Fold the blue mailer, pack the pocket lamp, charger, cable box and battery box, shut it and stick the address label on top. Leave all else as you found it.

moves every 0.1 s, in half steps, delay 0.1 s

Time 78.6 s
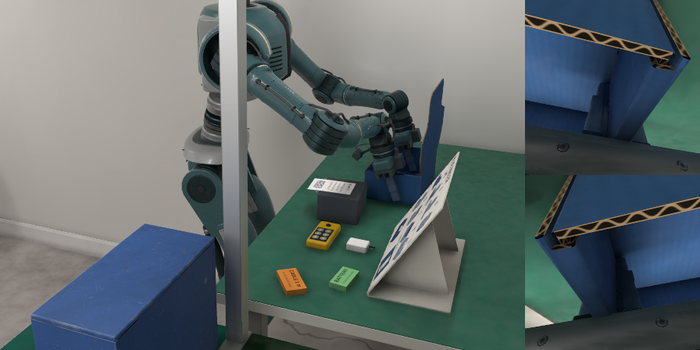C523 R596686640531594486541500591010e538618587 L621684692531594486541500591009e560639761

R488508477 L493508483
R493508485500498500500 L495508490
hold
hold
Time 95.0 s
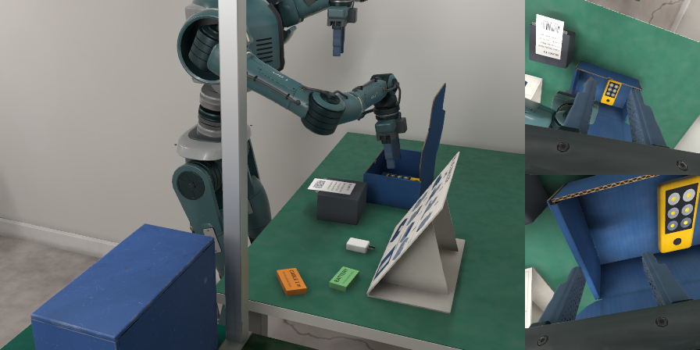C523 R592662644520598492541499591064e535608589 L556591676501600501531499595034e581553744

R442516382500498502500
R441514380
R442514384
R440516384e406478426
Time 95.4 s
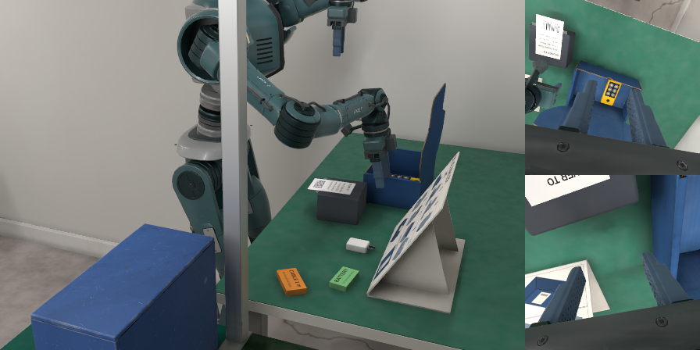C523 R580665618519598492540499592064e518607567 L556591676501600501531499595034e581553744

R440516384e404472435
R440516386e402472445
R441518390e405472457
R449516405e418472469
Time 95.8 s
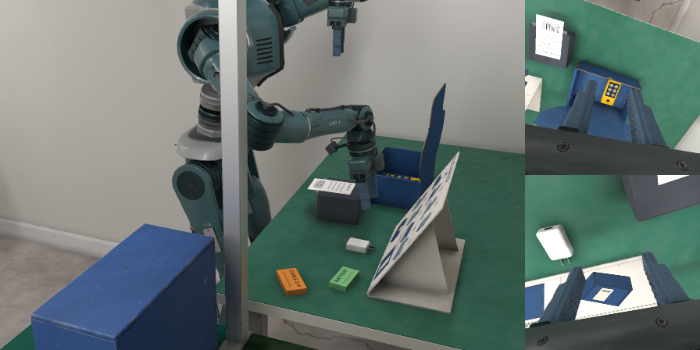C523 R567668593519598492540500592064e497602553 L556591676501600501531499595034e581553744

R458514427
R477508460
hold
hold
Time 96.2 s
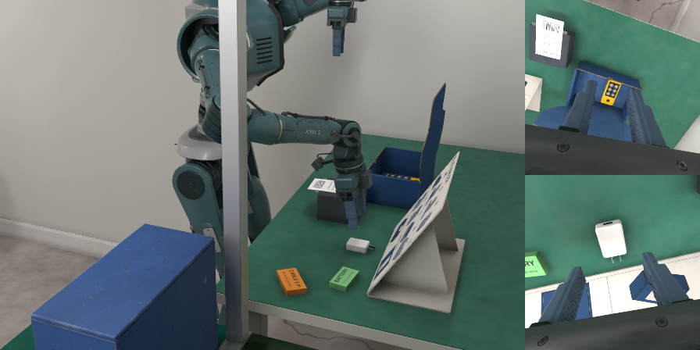C523 R558671577519598492540500592064e483597548 L555591676501600501531499595034e581553744

hold
hold
hold
R500524502500502500500
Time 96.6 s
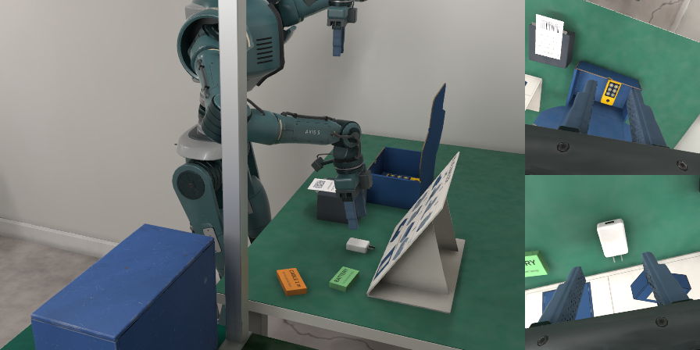C523 R558671577519598492540500592064e483597548 L556591676501600501531499595034e581553744

R501548504500504500500
R499560504
R500560502
R500550500
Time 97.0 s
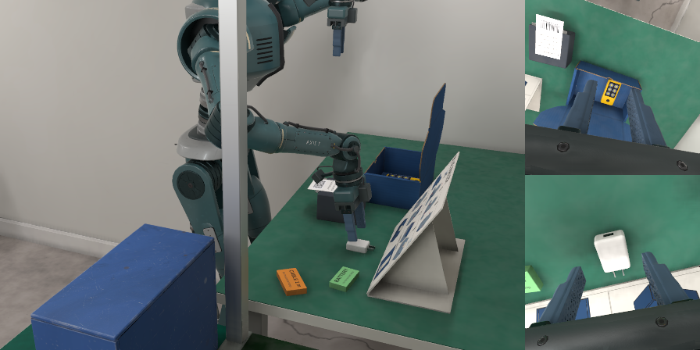C523 R558681578519598492542500591064e485601549 L556591676501600501531499595034e581553744

R500534500
R500518500
hold
hold
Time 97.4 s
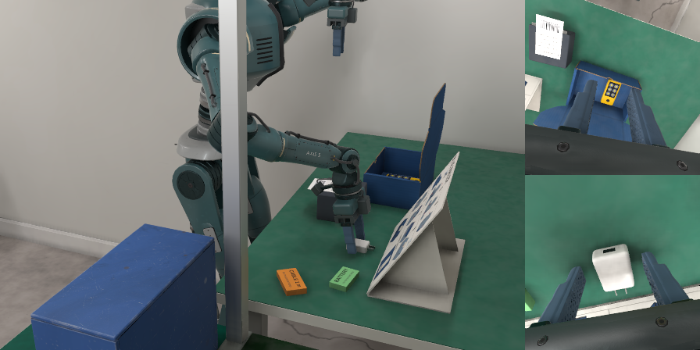C523 R558687578519598492542500591064e486604551 L556591676501600501531499595034e581553744

hold
R498500500500502500469
hold
hold
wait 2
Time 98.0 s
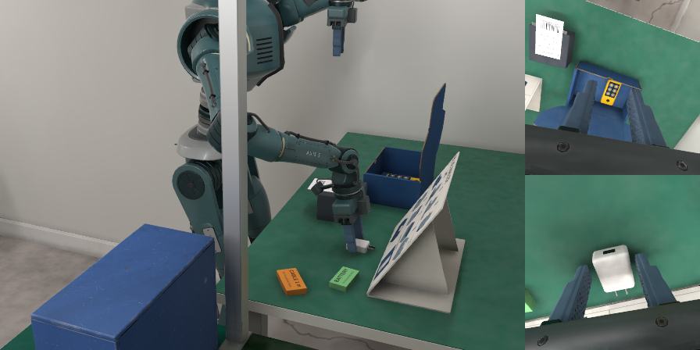C523 R558687578519598492542500591045e486605551 L556591676501600501531499595034e581553744

hold
hold
R500500500500500500497
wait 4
R502468500
R505438505
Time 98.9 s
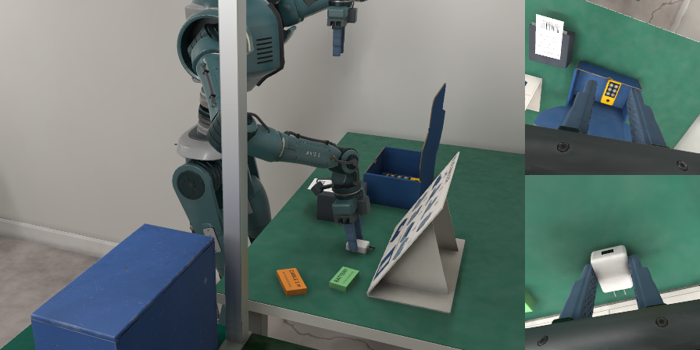C523 R558687578519598492542500591036e486605551 L556591676501600501531499595034e581553744

R524422526
R544424550500498500500e548488506
R558428569e571494515
R561440581e584502527
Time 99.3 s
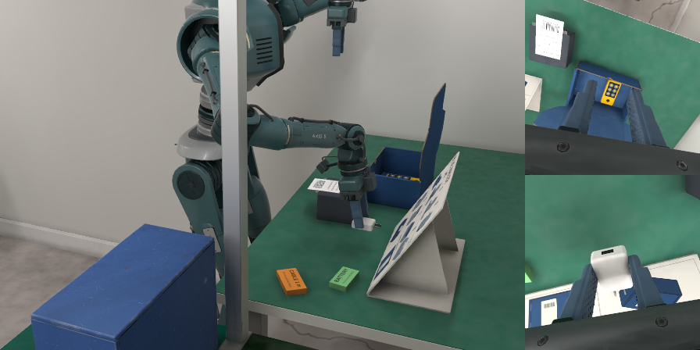C523 R563672583519598492542500591036e490601550 L555591676501600501531499595034e581553744

R560452589
R558462596500498500500
R555470603
R552480607
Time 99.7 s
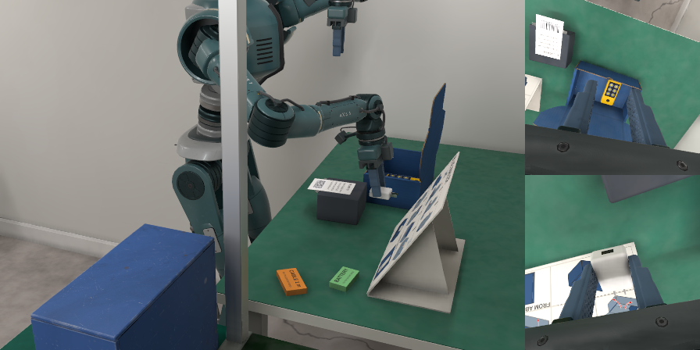C523 R576661602519598492541500591036e508602558 L556591676501600501531499595034e581553744

R548488610e586506574
R547494613
R545498611
R543504612
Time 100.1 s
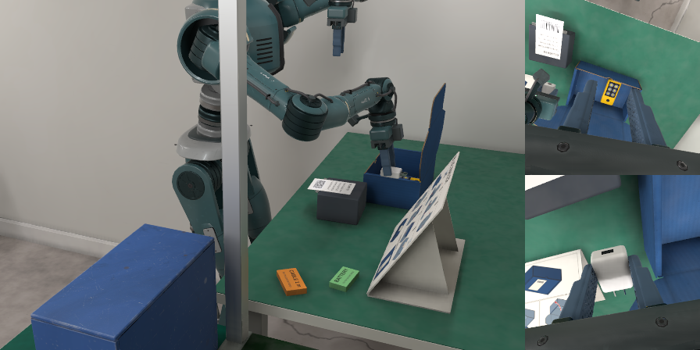C523 R586658626519598492541500591036e527604574 L556591676501600501531499595034e581553744

R543506612
R543506611e551498604
R543506611e546492609
R543506605500500498500e536490611
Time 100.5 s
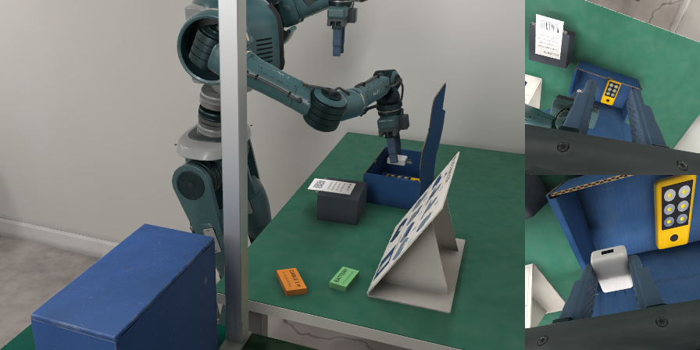C523 R596659650518598492541500591036e539605596 L556591676501600501531499595034e581553744

R538504590e524490599
R529500569
R518500537
hold
